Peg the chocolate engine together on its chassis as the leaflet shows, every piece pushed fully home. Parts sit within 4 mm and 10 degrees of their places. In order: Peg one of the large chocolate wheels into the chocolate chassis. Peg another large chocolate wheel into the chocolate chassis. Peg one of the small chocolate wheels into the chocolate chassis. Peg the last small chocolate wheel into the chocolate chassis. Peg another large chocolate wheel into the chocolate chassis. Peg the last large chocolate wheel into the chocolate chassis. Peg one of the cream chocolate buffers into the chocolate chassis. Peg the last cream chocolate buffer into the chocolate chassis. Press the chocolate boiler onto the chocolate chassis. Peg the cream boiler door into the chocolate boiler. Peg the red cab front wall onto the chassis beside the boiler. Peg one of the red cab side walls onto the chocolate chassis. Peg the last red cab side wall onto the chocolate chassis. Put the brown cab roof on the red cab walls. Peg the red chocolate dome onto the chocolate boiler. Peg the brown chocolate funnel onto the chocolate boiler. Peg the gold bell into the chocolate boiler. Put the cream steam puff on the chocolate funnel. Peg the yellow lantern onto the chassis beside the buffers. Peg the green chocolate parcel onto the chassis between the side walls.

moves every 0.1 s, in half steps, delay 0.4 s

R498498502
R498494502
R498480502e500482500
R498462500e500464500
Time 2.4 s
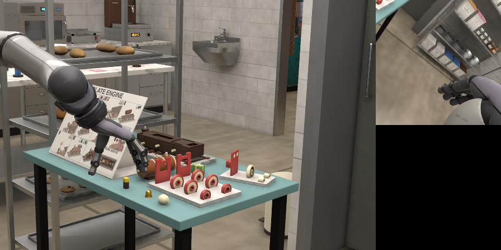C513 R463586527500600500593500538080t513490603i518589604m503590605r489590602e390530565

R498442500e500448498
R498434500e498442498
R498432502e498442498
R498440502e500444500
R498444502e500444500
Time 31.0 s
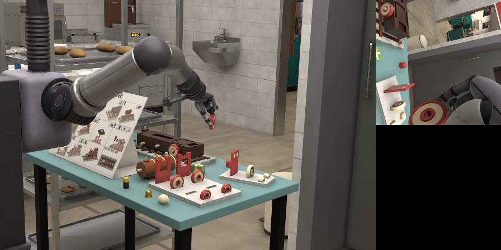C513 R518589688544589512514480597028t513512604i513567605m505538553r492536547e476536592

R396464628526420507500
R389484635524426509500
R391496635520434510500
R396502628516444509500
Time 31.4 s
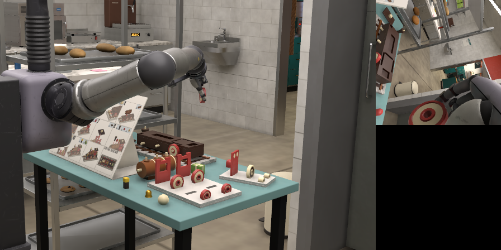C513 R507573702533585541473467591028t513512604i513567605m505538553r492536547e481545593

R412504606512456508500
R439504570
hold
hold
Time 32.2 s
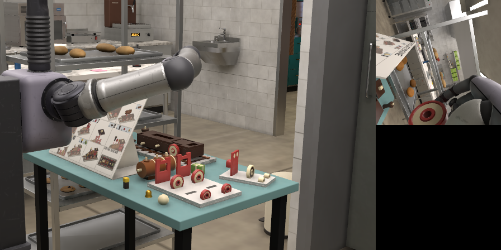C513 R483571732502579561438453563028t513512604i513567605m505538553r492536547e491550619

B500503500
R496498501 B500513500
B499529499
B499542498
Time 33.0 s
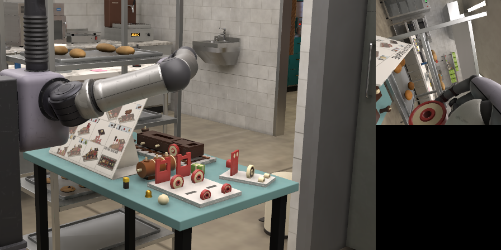C513 R476572740501578562438452562028t513512604i513567605m505538553r492536547e484550627

hold
hold
hold
hold
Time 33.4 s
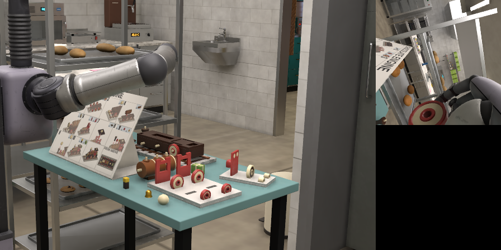C513 R465571753502579562438453563028t513512604i513567605m505538553r492536547e474550638

hold
hold
hold
R513542505
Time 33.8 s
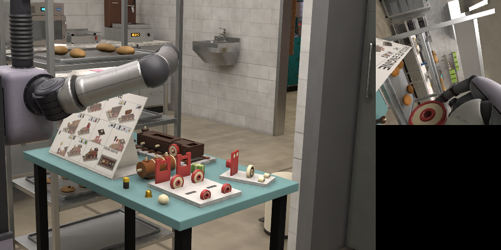C513 R467571750502578562438452562028t513512604i513567605m505538553r492536547e474550637

R525588513
R541632520
R550654522
R552666522
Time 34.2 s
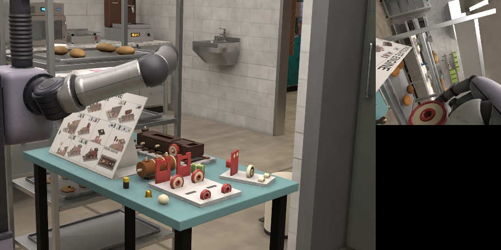C513 R467573751502578562438452562028t513512604i513567605m505538553r492536547e474551637

R550670522
R541672530
R525668540
R484638562
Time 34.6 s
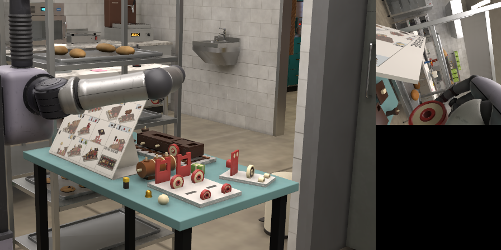C513 R476599755501579562438452562028t513512604i513567605m505538553r492536547e478564642

R443604581
R431582580
R440576565
R462570545
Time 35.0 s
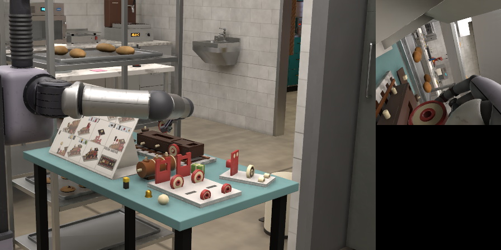C513 R479624762501579562438452562028t513512604i513567605m505538553r492536547e477580651

R481560528
R491538516
hold
hold
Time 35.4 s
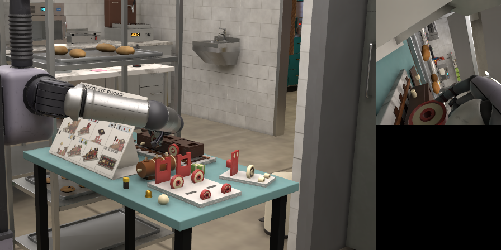C513 R470636772501579562438452562028t513512604i513567605m505538553r492536547e473589662

hold
hold
R498498500
R500498502502502498500
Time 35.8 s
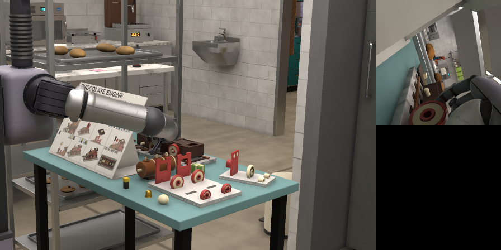C513 R470640774502579562438452562028t513512604i513567605m505538553r492536547e472592665

R501498504
R503498505
R506498509
R506498511
hold
R503498504
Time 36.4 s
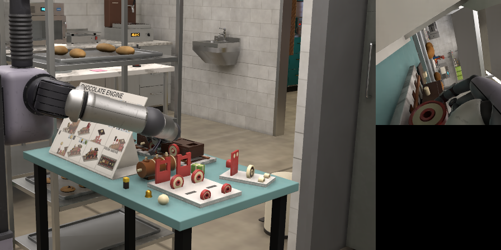C513 R470640774503578562438452563028t513512604i513567605m505538553r492536547e471592665

hold
hold
R498498500
hold
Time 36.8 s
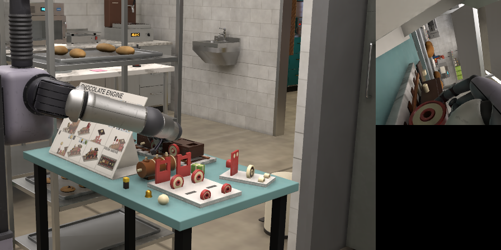C513 R471640776503578562438452563028t513512604i513567605m505538553r492536547e471592667

R498498502
R501498506
R506498509
R511498512
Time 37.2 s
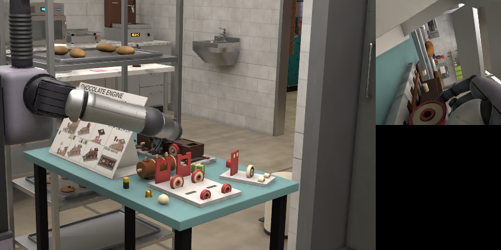C513 R472640776503578562438452563028t513512604i513567605m505538553r492536547e471592667

R513498516
hold
R504498507t501509499i501491499
Rt500503500i500497500
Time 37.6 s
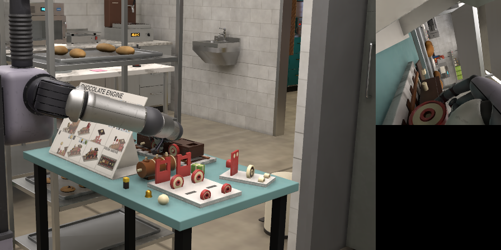C513 R473640777503578562438452563028t513512604i513567605m505538553r492536547e470593668

Rt499500500i499501500
R500500502t499498500i499503500
Rt499497500i499505500
Rt499496500i499506500
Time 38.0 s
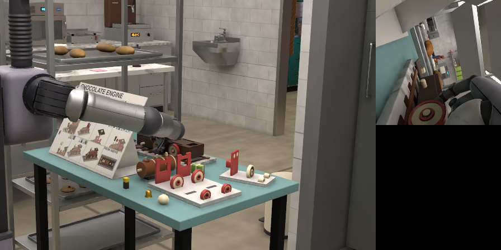C513 R473640778502578562438452562029t514511605i514567605m505538553r492536547e469593670

Rt498494500i498508500m500499504r500499504
Rt498494499i498509499m500498506r500498505
R500498502t498494499i498508499m500499506r500498505
Rt499498500i498507499m500500505r500499504
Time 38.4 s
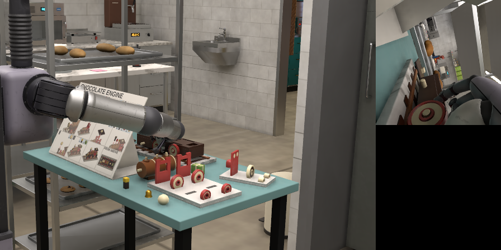C513 R473640778503578562438452562033t514508605i514569606m505538553r492536547e469593670

Ri497506499m500501504r500500503
Rt500501500
Rt500502500
R500494502t500503500i499498500
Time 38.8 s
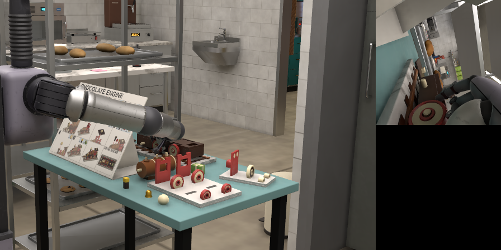C513 R474640778503578562438452562041t512502604i514575605m505536560r492533553e469593670

R499478496t500508500i499492500m500500499r500500499
R500454488500500500500t501511500i500488500m500500497r500500497
R502420479496492501500t500512500i500488500
R501394467490482502500t500512499i500489499m500500497r500500498
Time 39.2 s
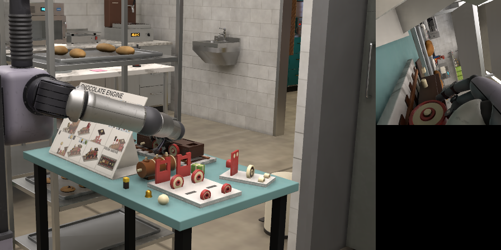C513 R473640778503578562438452562039t513504604i513575605m505537562r492534555e469593670

R508402429484466501500t499497500i499505500m500500503r500500503
R515426387478454501500
R517458386480456500500i500508500
R512480422485470499500t500497500
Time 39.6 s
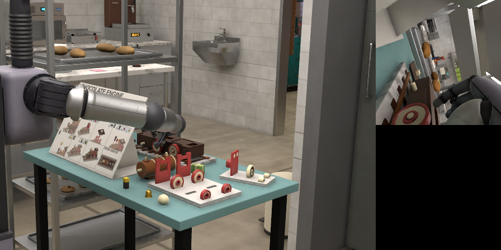C513 R474630775500579561436453561020t513516604i513561605m505537559r492534552e473585667

R504494462492484500500
hold
hold
R498498498
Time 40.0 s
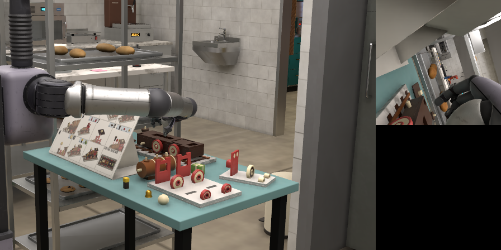C513 R476621759488585552424459550030t512510604i513569605m505537563r492534555e476576660

hold
hold
hold
hold
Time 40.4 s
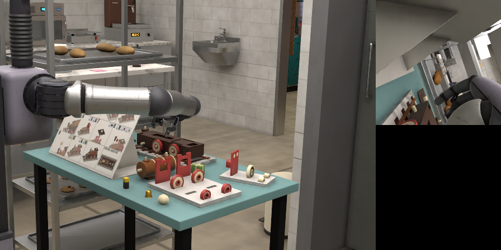C513 R476621757486586550423459549030t512510604i513569605m505537563r492534555e476576659

hold
R504496458491482498500
R511494416483462497500
R519494376474444493500
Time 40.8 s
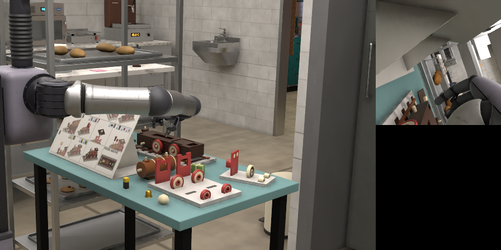C513 R476621757486586550423459549030t512510604i513569605m505537563r492534555e476576659

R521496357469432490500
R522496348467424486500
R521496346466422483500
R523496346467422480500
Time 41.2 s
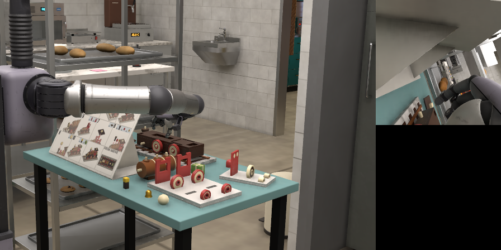C513 R478620747481589541415464538030t512510604i513569605m505537563r492534555e477574658

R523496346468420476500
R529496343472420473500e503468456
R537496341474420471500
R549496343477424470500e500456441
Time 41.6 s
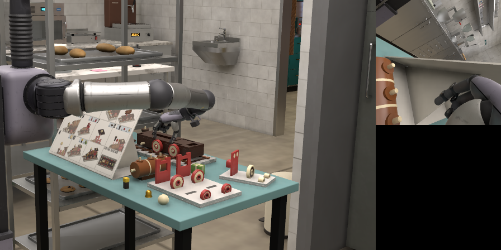C513 R481620722477596517403476506030t512510604i513569605m505537563r492534555e477569655

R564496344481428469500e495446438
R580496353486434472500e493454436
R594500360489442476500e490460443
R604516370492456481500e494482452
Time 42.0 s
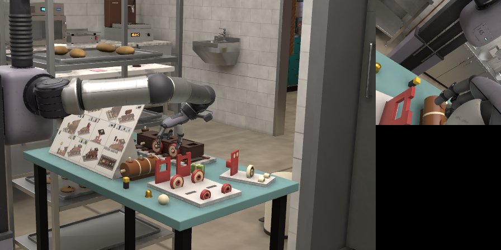C513 R487620697490599496406489466030t512510604i513569605m505537563r492534555e477563647

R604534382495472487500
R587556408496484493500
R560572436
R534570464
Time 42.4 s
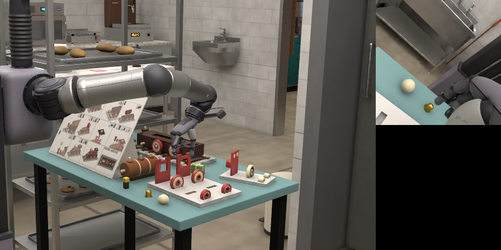C513 R502621674507599489421499438030t512510604i513569605m505537563r492534555e476557638

R515560483
R505538493
hold
hold
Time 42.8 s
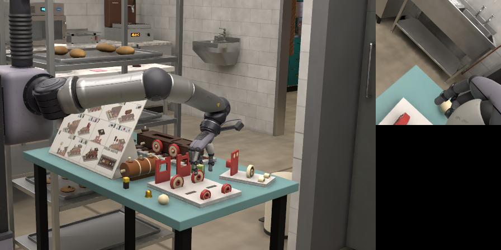C513 R514632661510599489425500433030t512510604i513569605m505537563r492534555e477561637

hold
hold
R496516501500502500500
R494532501
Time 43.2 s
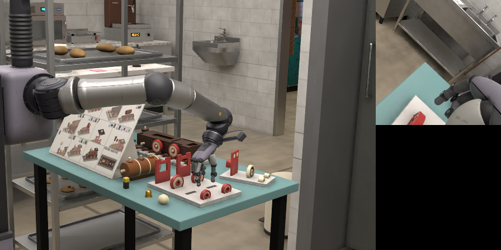C513 R515636661510599488426500433030t512510604i513569605m505537563r492534555e477563638

R494542501
R494542501500502498500t501501500
R496536501t501506500i500495500m500500499
R496528501t500501500i500498500m500499500
Rt500505500i500496500m500500499
